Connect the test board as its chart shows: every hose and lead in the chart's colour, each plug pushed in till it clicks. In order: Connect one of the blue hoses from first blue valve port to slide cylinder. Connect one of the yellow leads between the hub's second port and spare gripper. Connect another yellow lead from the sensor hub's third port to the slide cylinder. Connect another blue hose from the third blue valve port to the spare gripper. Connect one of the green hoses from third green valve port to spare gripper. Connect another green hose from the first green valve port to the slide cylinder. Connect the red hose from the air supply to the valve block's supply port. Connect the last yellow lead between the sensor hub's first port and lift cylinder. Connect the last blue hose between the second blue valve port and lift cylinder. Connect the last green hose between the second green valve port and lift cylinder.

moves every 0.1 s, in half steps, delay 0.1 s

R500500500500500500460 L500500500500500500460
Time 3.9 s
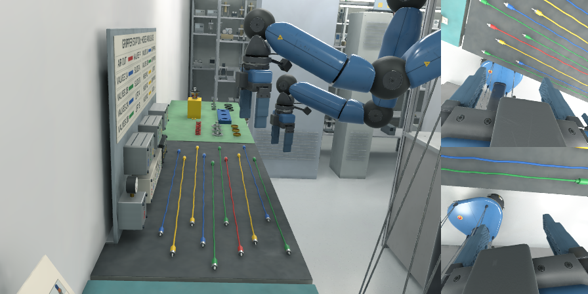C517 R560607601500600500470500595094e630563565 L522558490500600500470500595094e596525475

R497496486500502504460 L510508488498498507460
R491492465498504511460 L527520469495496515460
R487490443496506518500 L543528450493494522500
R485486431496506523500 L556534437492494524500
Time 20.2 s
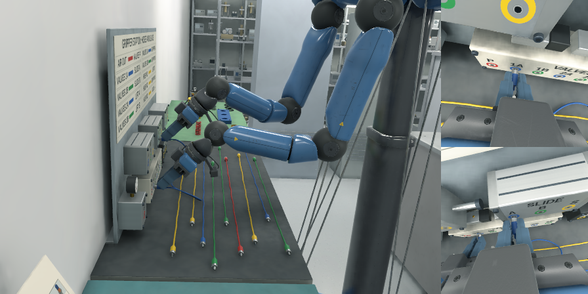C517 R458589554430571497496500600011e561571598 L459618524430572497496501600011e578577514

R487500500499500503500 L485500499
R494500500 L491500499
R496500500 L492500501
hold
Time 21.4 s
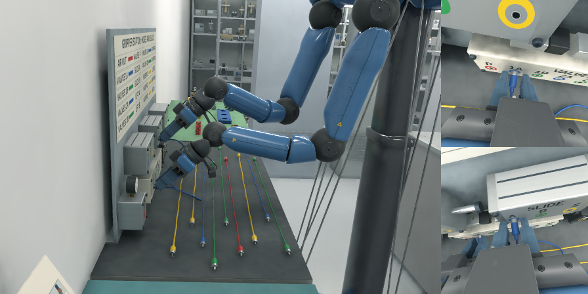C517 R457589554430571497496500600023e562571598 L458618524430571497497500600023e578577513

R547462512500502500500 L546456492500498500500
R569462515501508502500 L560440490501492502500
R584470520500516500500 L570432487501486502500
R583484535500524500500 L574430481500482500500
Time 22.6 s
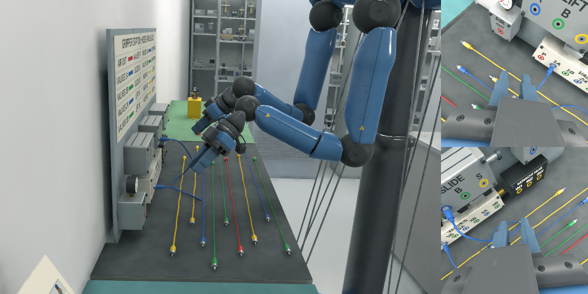C517 R482589581437571532545500589023e578577608 L485599506439571465451500587023e596579511

R506528574500534500500 L513516438500464500500
R506528574500534500500 L511516436500464500500
R506530574502534499500 L510514435500464500500
R506530574502534499500 L511514436500464500500
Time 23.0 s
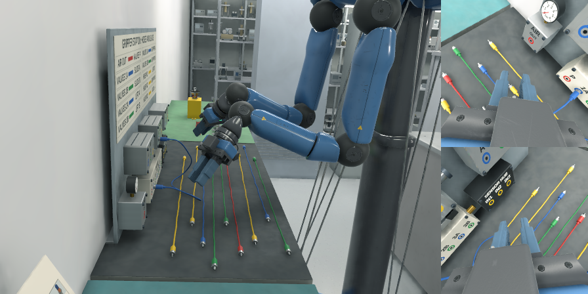C517 R483596600449571549570501572023e579578611 L488602490452571448426500567023e592579511

R506530574500534500500 L511516438500464500500
R504530575500536500500 L511514438500464500500
R499532573500534500500 L511516438499466498500
R483538568500532500500 L499520439500466500500
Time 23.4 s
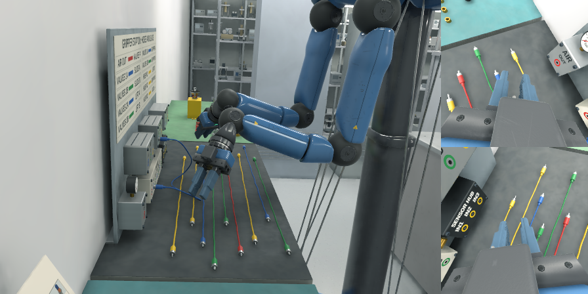C517 R484604616464571561586500551023e577577612 L490606476469571437411500545023e586578511

R462544563500530500500 L483530438500464500500
R444550551500526500500 L458540445500468500500
R435550537500520500500 L438546455500474500500
R441538526500514500500 L443538468500482500500
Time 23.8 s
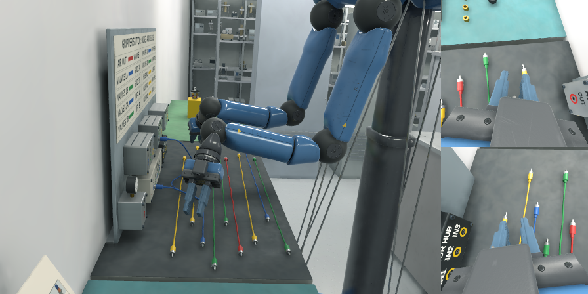C517 R477612628477571567595500533023e567575611 L486612464484571432403500523023e575576509

R458526518500508500500 L458526479500490500500
R480512509 L479512491500496500500
R496500501498500501500
hold
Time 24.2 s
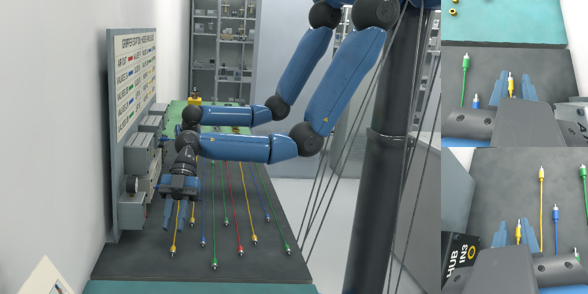C517 R467619633483571569597500525023e555571610 L476619458491571430401501513023e561572507

R502498499
hold
hold
R499526496500504500500 L498528501498498501500
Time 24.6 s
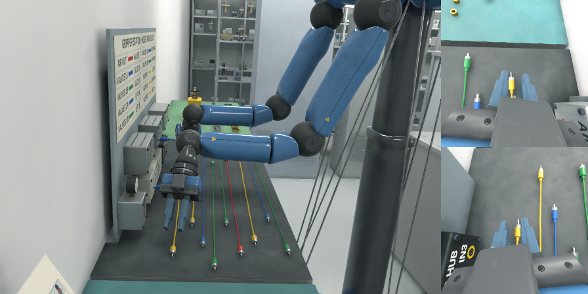C517 R468619633482571568597500525023e556571610 L477619458491571430401500514023e562572507

R500550496502506499500 L498552501
R501556497502504499500 L499558503
R501554497 L499554503
R500532500 L501534502
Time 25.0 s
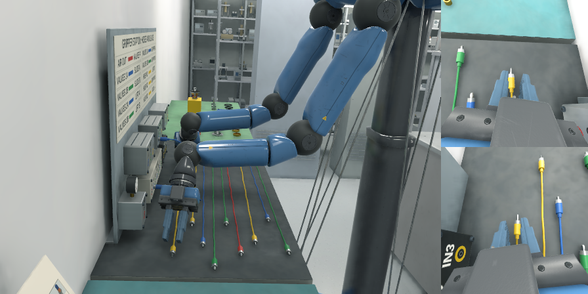C517 R467628632485570569598499522023e552569609 L476628459491570429401500513023e559571507

R500508500
hold
hold
R501504502500500500477 L502504499502500499477
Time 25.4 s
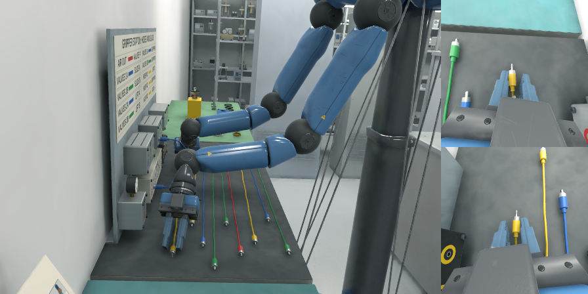C517 R467632632484570569598500522023e551568609 L476632459491570429401500513023e558570507

hold
hold
hold
hold
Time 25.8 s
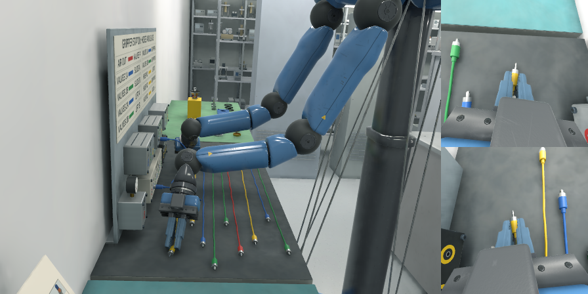C517 R467632632484570569598500522011e551569609 L477632459491570430401500513011e559570507

hold
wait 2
R499480496500498500500 L498472507500504500500
R501458491500494500500 L502442518500510500500
R511440490500490500500 L519426535500516500500
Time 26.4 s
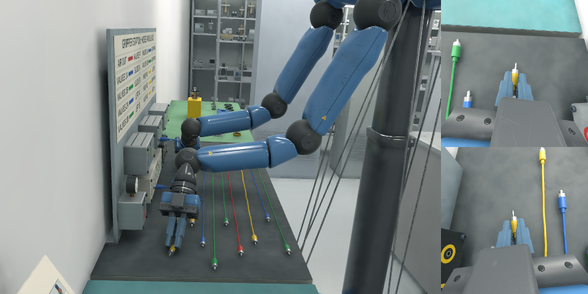C517 R467629631483570569597500523011e554570609 L476627460489570430401500515011e562572508

R525432493500486500500 L539426554500520500500
R540436498500482500500 L551434564500522500500
R550444503500482500500 L552444572500524500500
R551448507502480499500 L542454585499526498500
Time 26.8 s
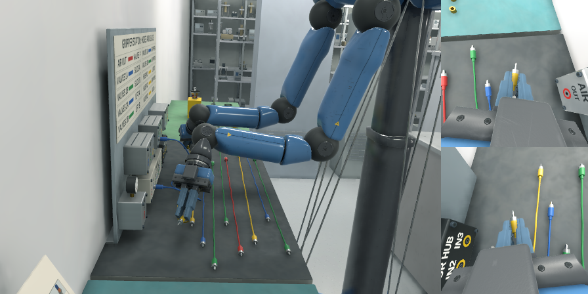C517 R472617630476571566594500533011e563574611 L483614470480571432404499528011e575576510

R545452507502478499500 L528464594499526498500
R534458506502474499500 L511476600500524500500
R522464507502474499500 L498486605500524500500
R512474508500474500500 L493490609500524500500
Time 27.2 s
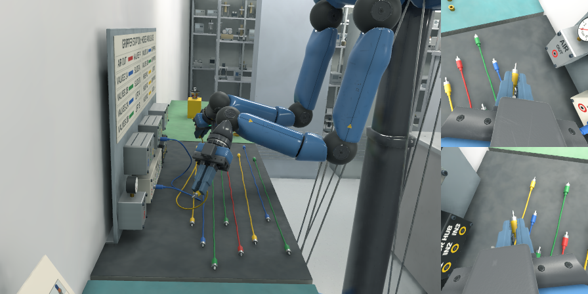C517 R482606631465571562587500549011e579578615 L490606490467571437411500546011e586578513

R503482508500474500500 L491490610500524500500
R496484508500474500500 L490490610500524500500
R494484507500474500500 L490492610502524499500
R494486507500474500500 L490492610502524499500
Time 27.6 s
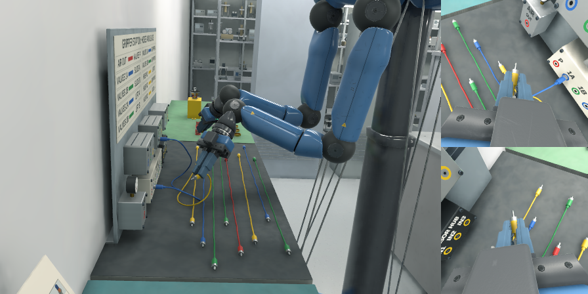C517 R483601633453571553575500566011e586579617 L488603514456570444421500562011e585578516

R494486507501474502500 L490490610500524500500
R496486506501474502500 L491490610500524500500
R496486506500474500500 L491492610502524499500
R496486506500472500500 L491492610502524499500
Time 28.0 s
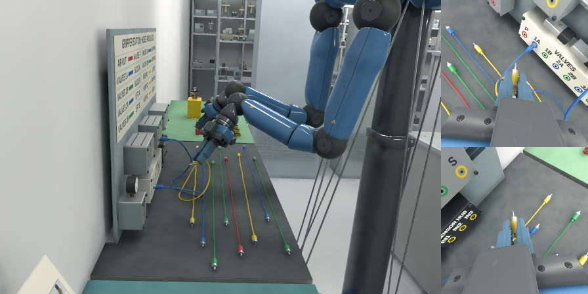C517 R482598634443570543560500580011e591579618 L485602539447570453434500575011e581577522

R494484507500472500500 L491490610500526500500
R494484507500474500500 L491490610500526500500
R496486506500474500500 L491490610502524499500
R496486508500474500500 L493490607502524499500
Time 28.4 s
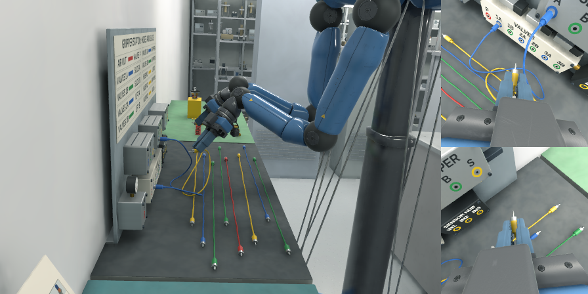C517 R480595635436571530542500591011e594579618 L483600563439570464449500586011e576574530

R496486512500474500500 L493490603500524500500
R494486513500474500500 L492490601500524500500
R490486512500474500500 L492492599502524499500
R476488509500474500500 L483498594502528499500
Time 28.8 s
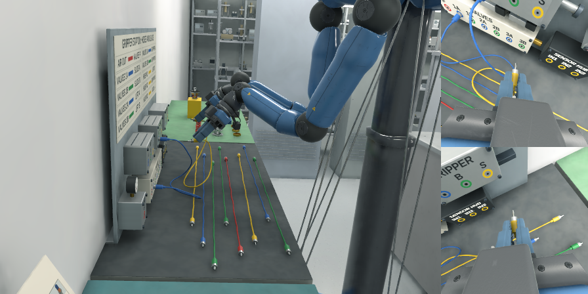C517 R479592638431571516523500597011e594579618 L482598587433570475465501594011e571570541

R460490506500474500500 L472506587500530500500
R442494498500478500500 L451524569500528500500
R432498489500482500500 L433542550502524499500
R441500484500486500500 L437542532502518499500
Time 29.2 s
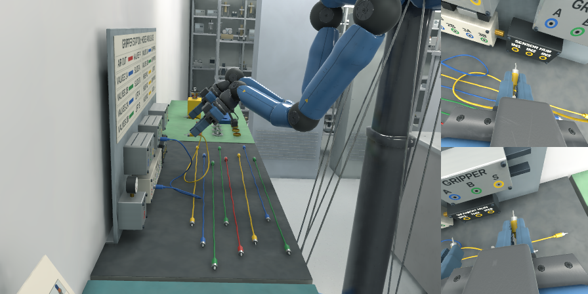C517 R469589639429570502502500600011e581578621 L473601607430570490488501599011e563562551

R458500484500490500500 L453532517503514501500
R481498488 L476518505
R498496494
L503498497500500500500
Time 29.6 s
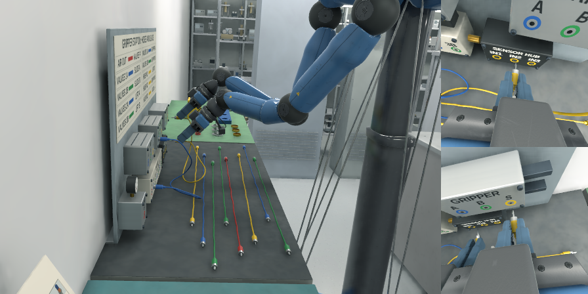C517 R461590636429571497496500600011e576577622 L464607611429571497496500600011e559559553

hold
hold
hold
hold
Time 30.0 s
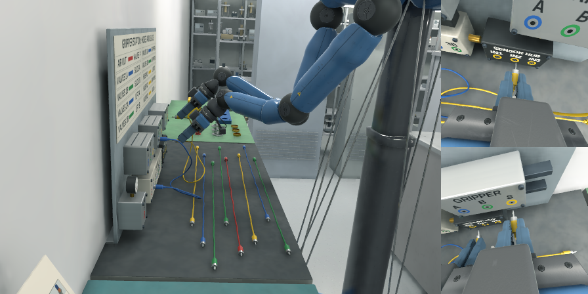C517 R461589636429570497496500600011e576577622 L465607610429570497496500600011e559560552

R503498501500498500500
hold
hold
hold
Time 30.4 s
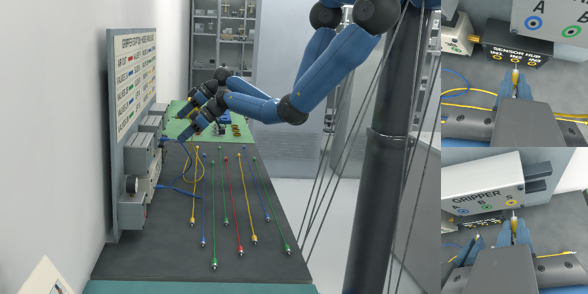C517 R461589636429571497496500600011e576577622 L465607610429571497496500600011e559560552

hold
hold
R496500500 L494518500
R494500500500502500500 L487536500
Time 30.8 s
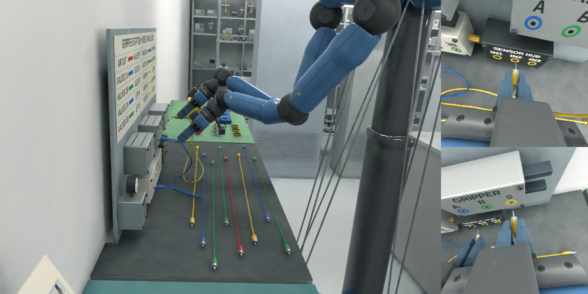C517 R461589636429571497495500600011e576577622 L465608610429571497496500600011e559560552

R494500500 L485544499
R493500498 L483542500
R493500498 L485532499
R491498499 L487516500
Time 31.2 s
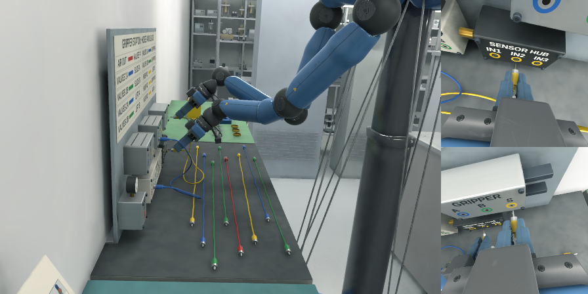C517 R460590636429571497496500600011e574577622 L461617610429570497496500600011e556556555

R489498500 L489506500
R487498500 L487500499
R483498500 L480498499
R478500499 L476498498
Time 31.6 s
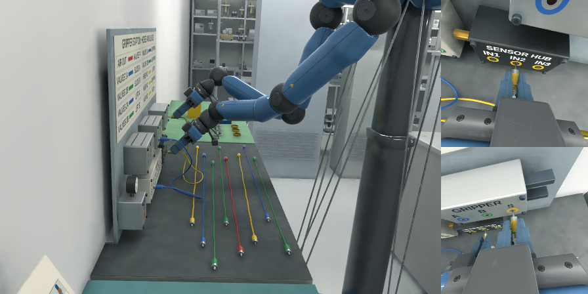C517 R456589636429571497496500600011e571576623 L457618610429571497496500600011e552551557

R470500500 L470498498
R466500500 L468498499500502500500
R468500501 L468498499
hold
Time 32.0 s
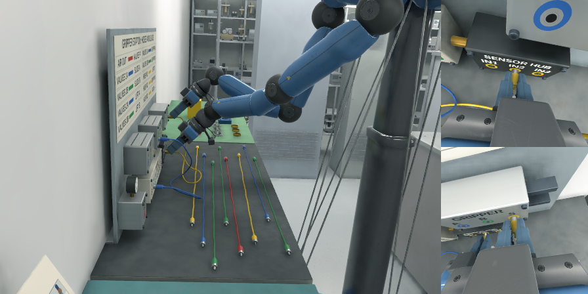C517 R454589635430572497496500600011e568575623 L455618610431572497496500600011e547547560

R484500502 L481498501
R492500501 L487498500
R492500501 L489498500
hold
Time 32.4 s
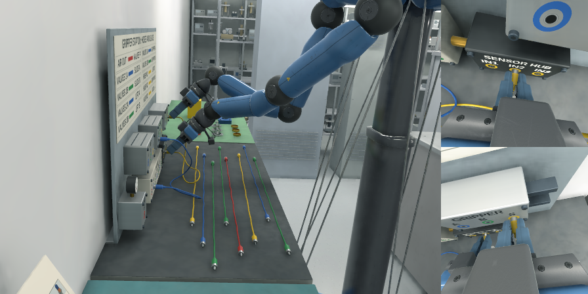C517 R454589635430571497496500600011e568575623 L455618610431572497496500600011e548548559

hold
R492500501501500502514 L487498500501500504515
R494500500501500502512 L489498500501500502512
L492498501
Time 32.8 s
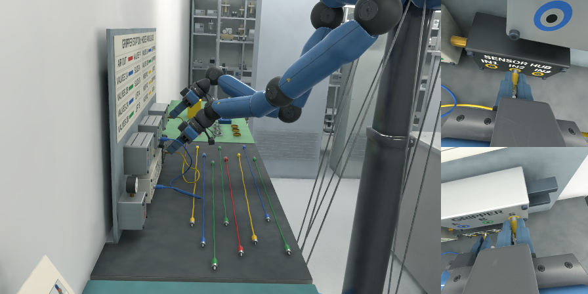C517 R454589635430571497496500600011e568575623 L455618610430572497496500600011e548548559

R496500501 L494498500
R498500501 L502502499499500503500
R506498500 L506498500
R523482504 L522480496
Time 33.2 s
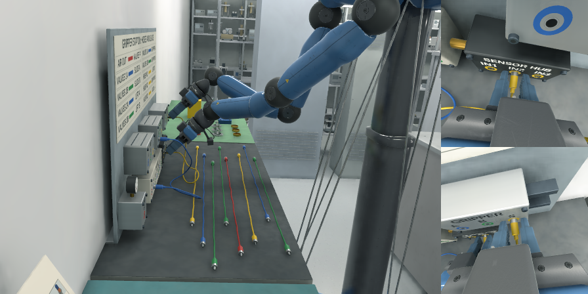C517 R453589636430571497496500600023e569576623 L454618610430571497496500600023e549549558

R536468510 L540462492500498500500
R554466512500506500500 L556448490500494500500
R569468515500512500500 L566436488500488500500
R577478523500518500500 L571432480500482500500
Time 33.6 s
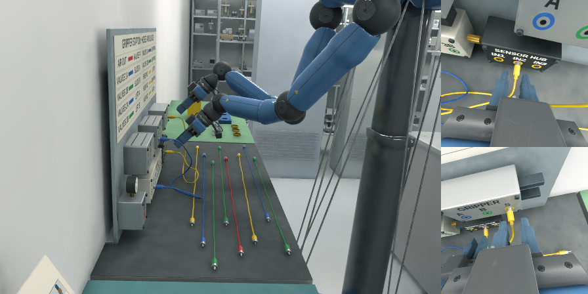C517 R463583638429571500499500600023e573577623 L464609608430571495493500600023e557558553

R578488531500522500500 L574434469500478500500
R560500529500526500500 L561450452500474500500
R534512524500530500500 L545470437498468501500
R515522518500532500500 L528490426498464501500
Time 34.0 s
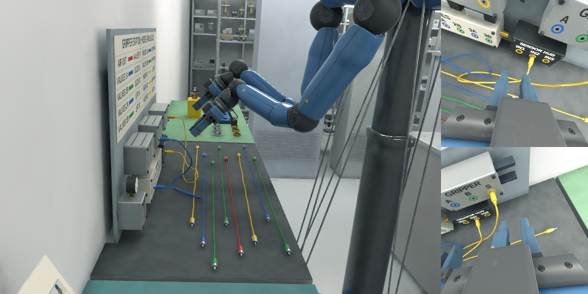C517 R477581644430570512517500599023e585579620 L478597600431571484476499597023e567565548

R505526513500532500500 L514506418500464500500
R503526514500532500500 L508514412499464498500
R506526515500530500500 L509514409497464499500
R507526519500530500500 L511514409498464501500
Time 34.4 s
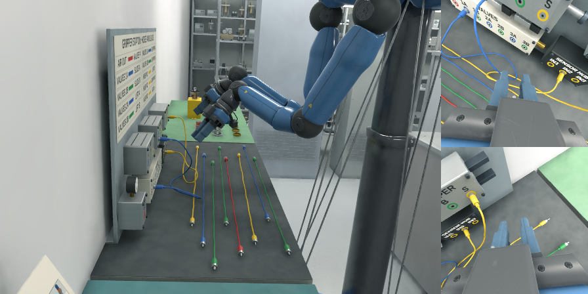C517 R479588648436571530543500590023e589579619 L482598579440571463448500585023e570569541

R506524523500530500500 L512514406500464500500
R505524526500530500500 L513512402500464500500
R506524528500530500500 L510514400500464500500
R506526528500530500500 L510514400500464500500
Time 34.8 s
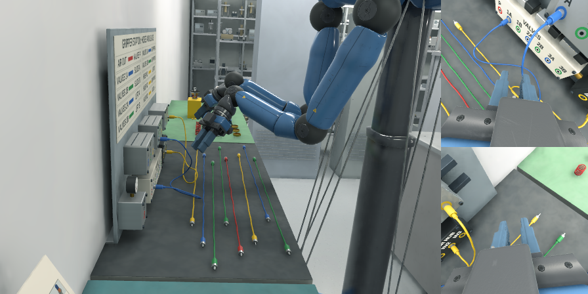C517 R480593653443571543561501580023e588579619 L484601560450571450429500571023e571571536

R506526528502532499500 L513512402498464501500
R507524530501532497500 L515514401497464499500
R509524529500530500500 L513514402499466498500
R509526529500530500500 L513514402500466500500
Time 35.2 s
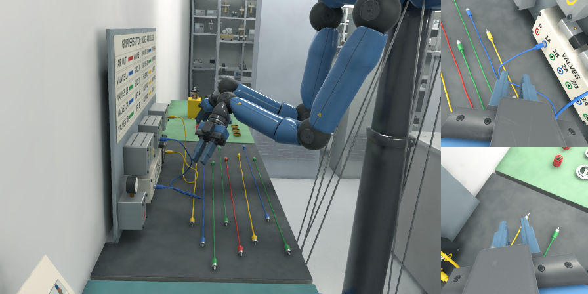C517 R481599659456571555578500563023e585578619 L487604538466571438413500549023e572573529

R508526527500530500500 L513512402498464501500
R505526526500530500500 L511516402498464501500
R503530526500530500500 L506522406500466500500
R494544525500530500500 L495534410500468500500
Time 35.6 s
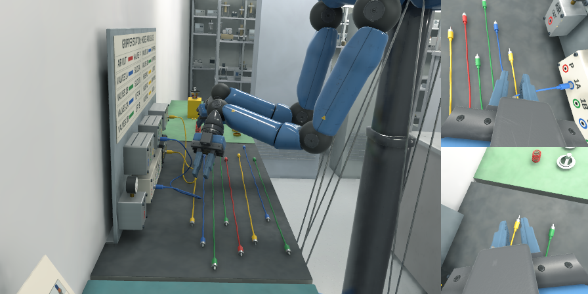C517 R483605665469571564590500543023e580578620 L489608516483571431403500523023e571574523

R481558524500530500500 L483544419500470500500
R477556519500524500500 L480544435500478500500
R481544513500518500500 L481534454500484500500
R490526508500510500500 L488520474500490500500
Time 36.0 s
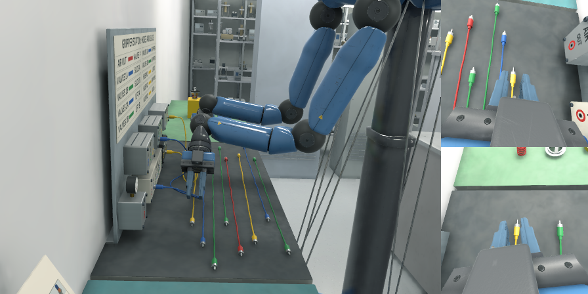C517 R479617670483570569597500524023e570576621 L486617499498571430400500503023e565573520

hold
R502500499
hold
L502500499
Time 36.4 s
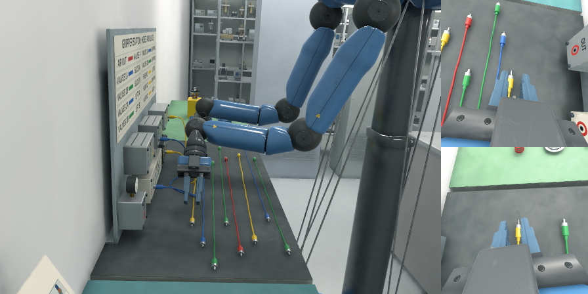C517 R478619671485570569598500521023e566575621 L485619497500571430400500500023e563572519

hold
hold
hold
L502498499
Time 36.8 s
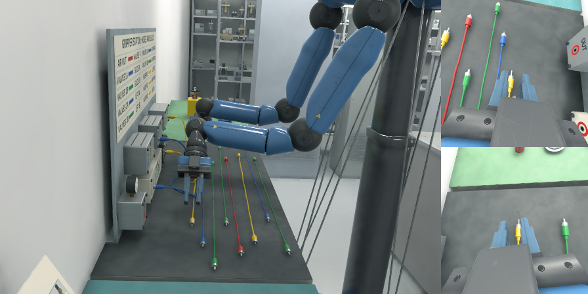C517 R478619671485570569598500521023e566575621 L485619497500571430400500500023e563572519

hold
hold
hold
R501524497 L502524499498514501500
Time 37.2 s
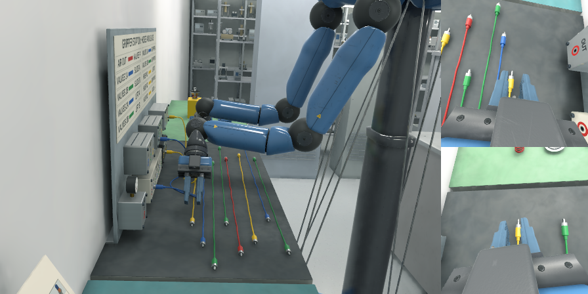C517 R478619671485570569598500521023e566575621 L486619497500571430400500500023e563572519

R501550497 L501550497498524501500
R502556499 L501558497500518500500
R502550499498500501500 L500554500500508500500
R500532500 L501534502
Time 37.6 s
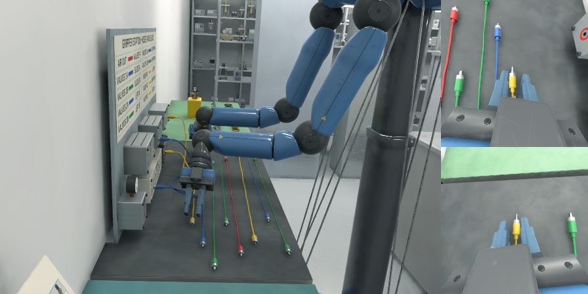C517 R479629671485571569598500521023e566575621 L486629497491570430401500512023e567573518

hold
hold
R500502500499500498477 L500502500502502499477
hold
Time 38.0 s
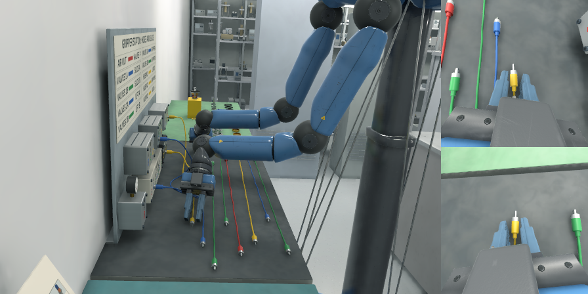C517 R479632671485571569598500521023e565575621 L486632497491570429401500513023e567573519

R500502500500500500500
hold
hold
hold
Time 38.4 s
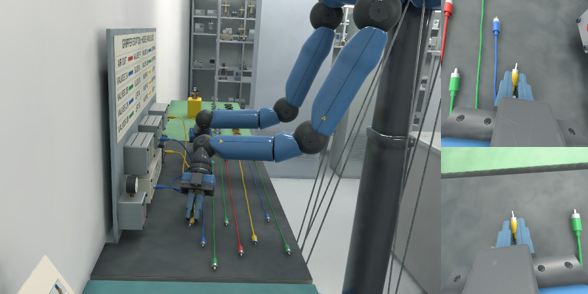C517 R479632671485571569598500521011e565575621 L486632497490571430401500514011e567573518

hold
hold
R500472494500496500500 L500472506500504500500
R501444485500490500500 L500444517500510500500
R503436473500480500500 L499434539500518500500
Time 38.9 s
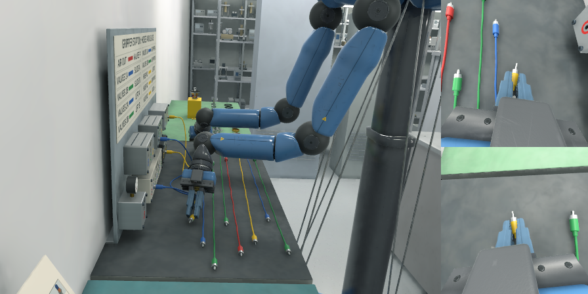C517 R478626669483571568597500524011e568576621 L485626499488571431402500518011e569574518

R503442463500470500500 L500440558500526500500
R501456457500466500500 L498452569498532501500
R499470456500466500500 L496464576498534501500
R499476456500466500500 L493468579500536500500
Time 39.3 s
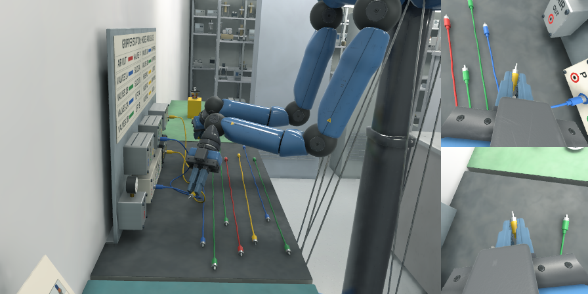C517 R479616661469571563590500544011e576577619 L485616511474570434407500537011e574575520

R499476456500466500500 L492468577500536500500
R499476456500466500500 L494470577500534500500
R500474455500464500500 L495468579500534500500
R502474454500464500500 L497468580500534500500
